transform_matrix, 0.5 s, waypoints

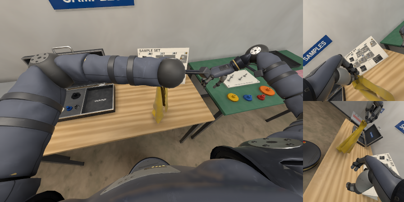R 451 -437 254, 2 4 -100, 28 96 4, 45, tips 15 17 125, 24 76 125, 6 76 125, -10 40 66, -21 39 60. L 464 -159 369, 33 -9 -94, -92 21 -34, 0, tips 13 -39 125, 25 -47 125, 6 -51 125, -10 -43 56, -22 -42 51. Base. Head -13 54. Camera 121 -16 682, 57 -13 -81, -22 -98 0
right matrix: -0.959 0.282 0.016 0.451 0.282 0.958 0.040 -0.437 -0.004 0.043 -0.999 0.254; gripper: 0.045; thumb: 0.015 0.017 0.125; index: 0.024 0.076 0.125; middle: 0.006 0.076 0.125; ring: -0.010 0.040 0.066; little: -0.021 0.039 0.060
left matrix: -0.231 -0.917 0.325 0.464 -0.973 0.214 -0.088 -0.159 0.011 -0.337 -0.942 0.369; gripper: 0.000; thumb: 0.013 -0.039 0.125; index: 0.025 -0.047 0.125; middle: 0.006 -0.051 0.125; ring: -0.010 -0.043 0.056; little: -0.022 -0.042 0.051
base: 0.000 0.000 0.000
head: -0.219 0.951

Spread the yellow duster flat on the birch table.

right matrix: -0.958 0.287 0.013 0.451 0.287 0.957 0.038 -0.436 -0.002 0.040 -0.999 0.255; thumb: 0.015 0.016 0.125; index: 0.025 0.077 0.125; middle: 0.006 0.077 0.125
left matrix: -0.099 -0.960 0.261 0.464 -0.995 0.095 -0.027 -0.079 0.002 -0.263 -0.965 0.270; thumb: 0.018 -0.064 0.115; index: 0.020 -0.038 0.121; middle: 0.005 -0.042 0.120; ring: -0.010 -0.043 0.055; little: -0.021 -0.041 0.052
base: 0.000 0.000 -0.001
head: -0.209 0.951
